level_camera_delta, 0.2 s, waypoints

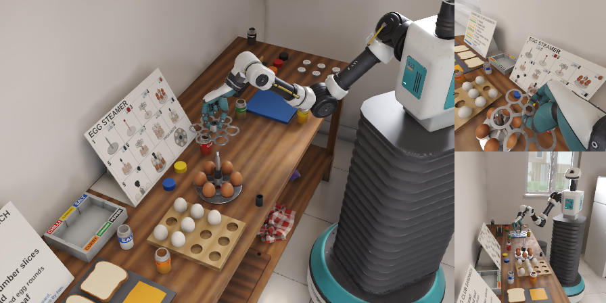R -57 1049 1303, -4 90 -43, -100 0 9, 11, tips 15 29 124, 15 64 125, 6 45 62, -10 42 56, -22 42 51. Base. Camera 1268, -1 67 74, 100 1 0

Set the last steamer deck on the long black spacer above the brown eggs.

R505501456499491500489t502516495i503484495m500499501r500500500l501500500
